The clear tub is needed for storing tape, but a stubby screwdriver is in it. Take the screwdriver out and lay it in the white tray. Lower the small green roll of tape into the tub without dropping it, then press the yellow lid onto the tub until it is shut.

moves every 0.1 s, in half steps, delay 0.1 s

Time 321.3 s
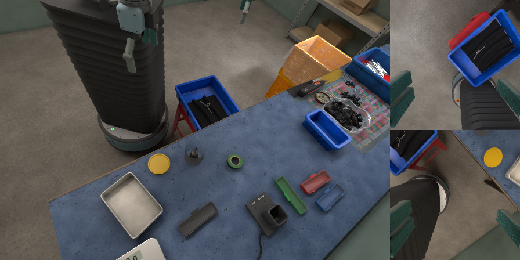C558 R473592365500600500477500403120e424503353 L570612479500600500477500403120e514573493

hold
R501500503501502498500
R510502511507504495500
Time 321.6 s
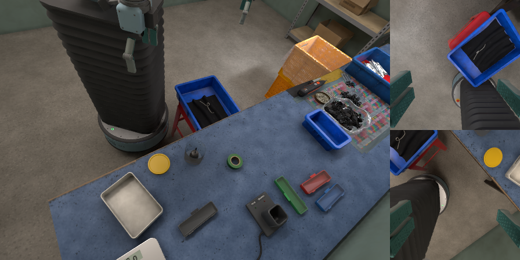C558 R473592365500600500477500403120e424503353 L570612479500600500477500403120e514573493

R526502528519510487500
R545500546533520478500
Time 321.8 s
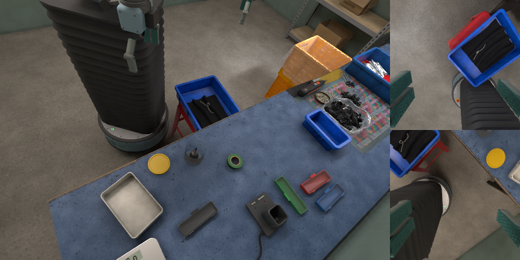C558 R475592367503600504475504403120e423503353 L570612479500600500477500403120e514573493

R564492560546530469500
R584478569559538460500
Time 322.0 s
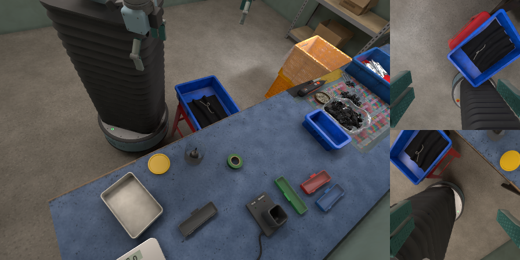C558 R480592373513598516467519407120e423505351 L570612479500600500477500403120e514573493

R601456567571548454500
R618428550582562449500
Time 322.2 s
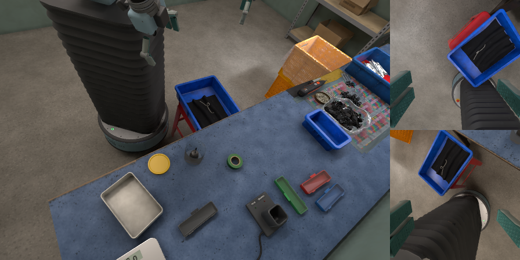C558 R490589380530589534459544420120e422509348 L570612479500600500477500403120e514573493

R625404516591574449500
R629388471605584448500
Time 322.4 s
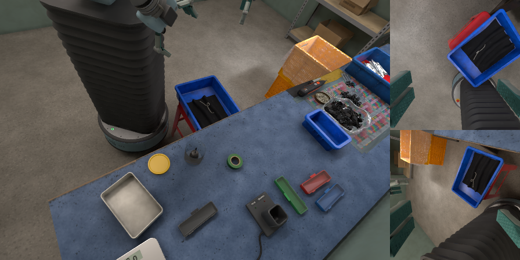C558 R502581385555569547453572449120e419516343 L570612479500600500477500403120e514573493

R617388414611594454500
R595408353624608464500
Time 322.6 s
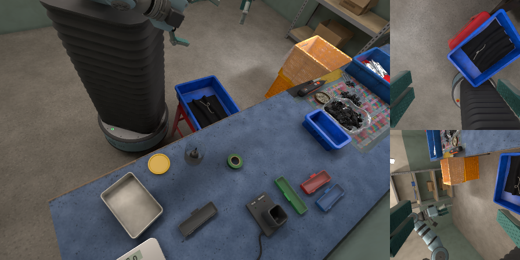C558 R515569380579540547458591495120e415527338 L570612479500600500477500403120e514573493

R565442300650618479500e477636478 Le498498499
R527486287682612495500e486628489
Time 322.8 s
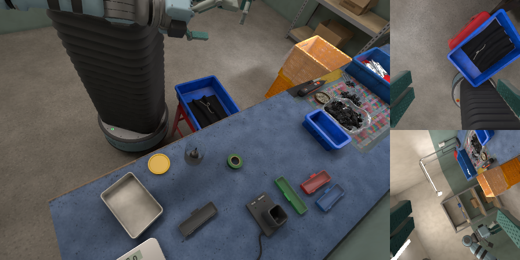C558 R525559362597513523477583552120e413538334 L570611479500600500477500403120e514573493

R500526320700590499500e494598499 Le500508500
R487540365703576493500
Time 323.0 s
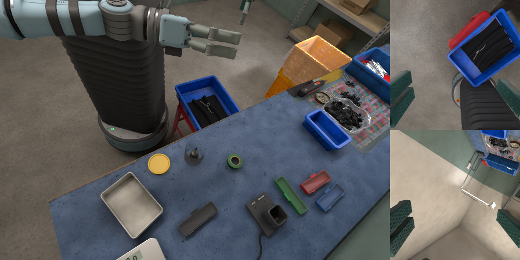C558 R526560340599507492506527596120e410552333 L570612479500600500477500403120e514573493

R481560406700568490500
R478572436692568488500
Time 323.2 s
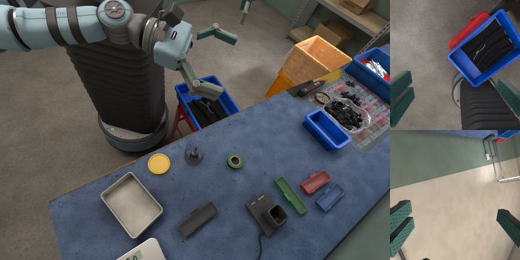C558 R525565327595517475530453583120e410558333 L570612479500600500477500403120e514573493

R473576449680574491500
R465578452667582498500
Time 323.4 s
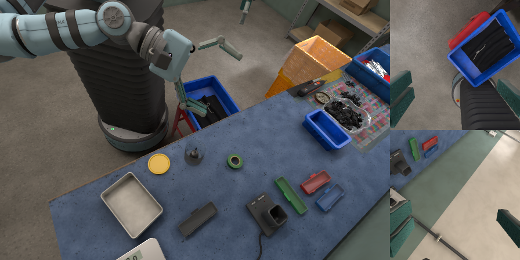C558 R523573321590533470541412525120e411563334 L570612479500600500477500403120e514573493

R459576460643584507500
R460568481617574516500
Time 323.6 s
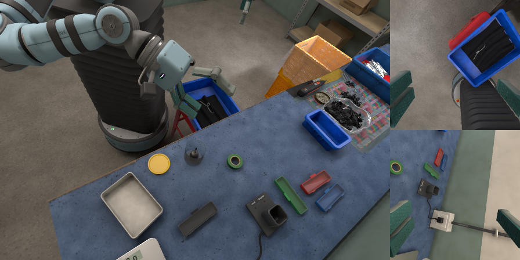C558 R519581316580551470538417459120e414568334 L570612479500600500477500403120e514573493

R464556505594562521500
R467544526580550523500
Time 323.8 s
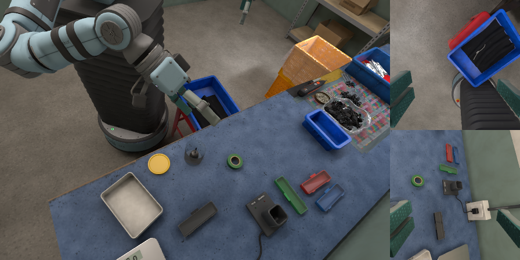C558 R515588314570567476527444422120e419573335 L570612479500600500477500403120e514573493

R472534535567540523500
R477522538554530522500
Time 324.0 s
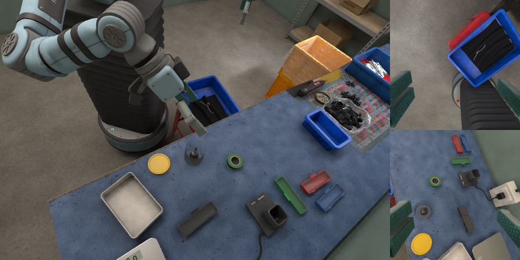C558 R512592317561577485515470406120e424576336 L570612479500600500477500403120e514573493

R483514536541520520500
R489508528531512515500
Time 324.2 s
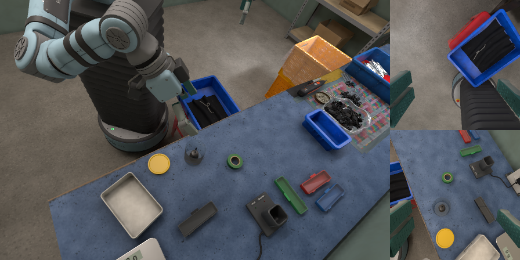C558 R510594321555583494507489401120e428578337 L570612479500600500477500403120e514573493

R494504517517508510500
hold
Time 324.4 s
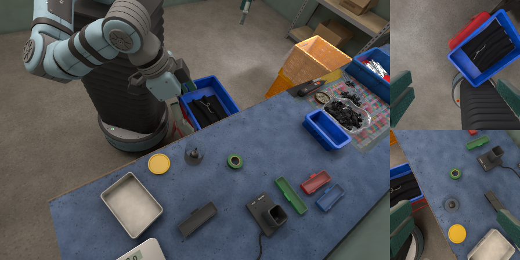C558 R509595324551586501504499400120e431578338 L570612479500600500477500403120e514573493

hold
R497500501
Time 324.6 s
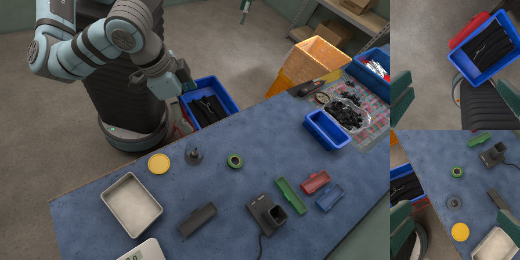C558 R509595324550587501502500400120e432579338 L570612479500600500477500403120e514573493

hold
hold
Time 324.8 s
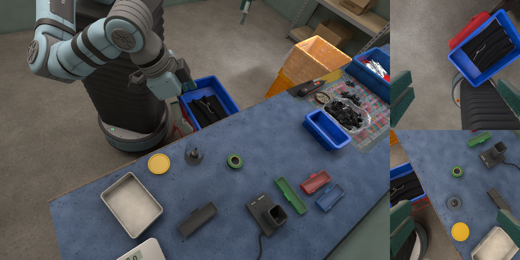C558 R508595324550587501502500400120e432579338 L570612479500600500477500403120e514573493

R500504500e500508500 L500506500e500508500
R500516500e500520500 L500516500e500520500
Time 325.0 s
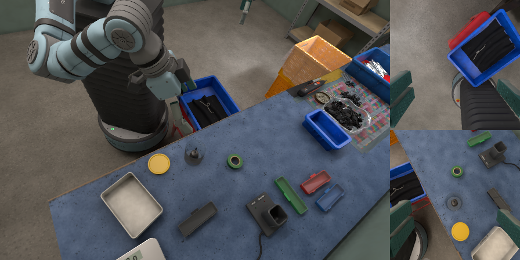C558 R508595324550587501503500400120e432579338 L570612479500600500477500403120e514573493

R500530500e500532500 L500528500e500532500
R500540500e498540499 L500540500e500540500
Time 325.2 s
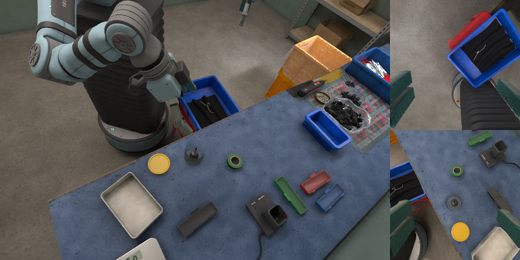C558 R508597324550587501503500400120e432581338 L570614479500600500477500403120e514575493

R500548500e496544500 L500550500e500546500
R500548500e496544500 L500548500e500546500
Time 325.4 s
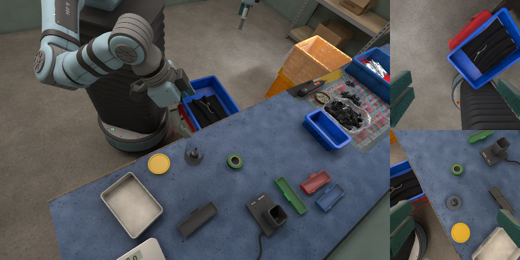C558 R508602324550587501503500400120e432585338 L570619479500600500477500403120e514579493

R499546502e496544500 L499546502e500546500
R499540502e498540499 L499542502e500542500
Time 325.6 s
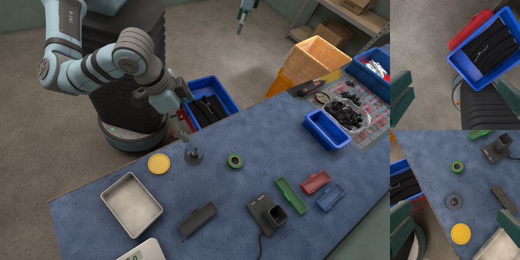C558 R508608324550587501503500400120e432590338 L570624479500600500477500403120e514584493

R500538500e500540500 L500538500e500540500
R500538500e500540500 L500538500e500540500
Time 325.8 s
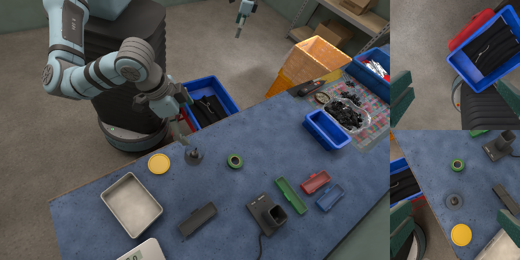C558 R508612324550587501503500400120e432594338 L570629479500600500477500403120e514589493

R500538500e500540500 L500538500e500540500
R500540500e500540500 L500540500e500542500
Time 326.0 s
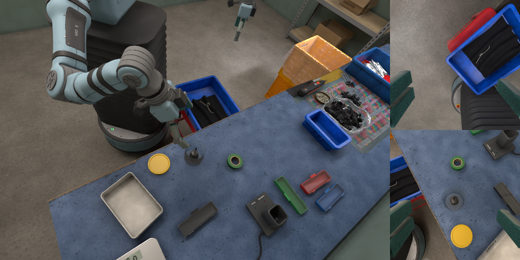C558 R508616324550587501503500400120e432599338 L570633479500600500477500403120e514593493

R500540500e500540500 L500540500e500540500
R500538500e500538500 L500538500e500540500
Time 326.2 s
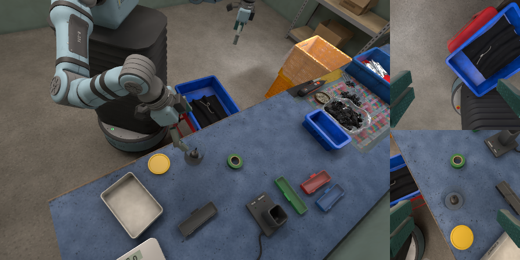C558 R508621324550587501503500400120e432603338 L570638479500600500477500403120e514597493

R500538500e500540500 L499538502e500540500
R499536502e500540500 L499536502e500540500
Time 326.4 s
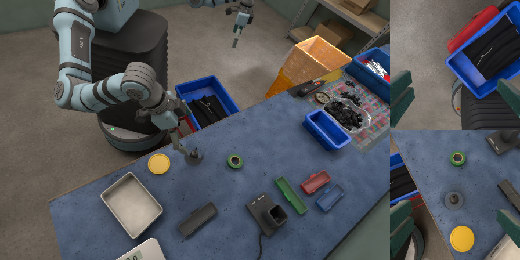C558 R508625324550587501503500400120e432607338 L570642479500600500477500403120e514602493

R499538502e500540500 L500538500e500540500
R500536500e501540498 L500536500e501538498
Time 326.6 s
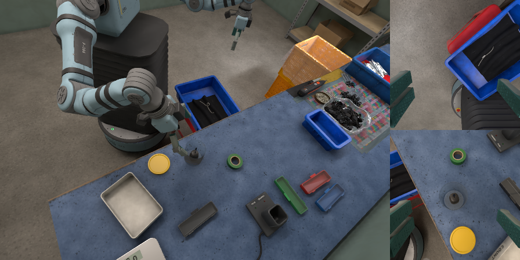C558 R508629324550587501503500400120e432611338 L570646479500600500477500403120e514606493

R500526500e504536500 L500528500e503534499
R500512500e504520500 L500512500
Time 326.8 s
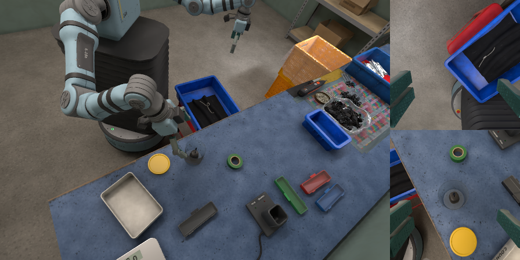C558 R508633324550587501503500400120e432616338 L570650479500600500477500403120e514610493

Re502506501
hold
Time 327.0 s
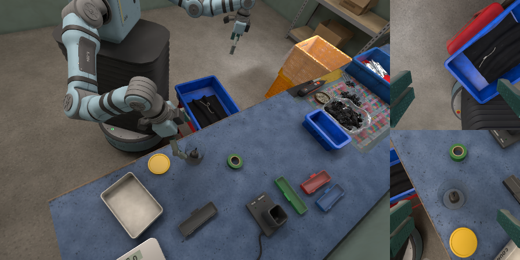C558 R508634324550587501503500400120e433618338 L570651479500600500477500403120e514612493

hold
hold
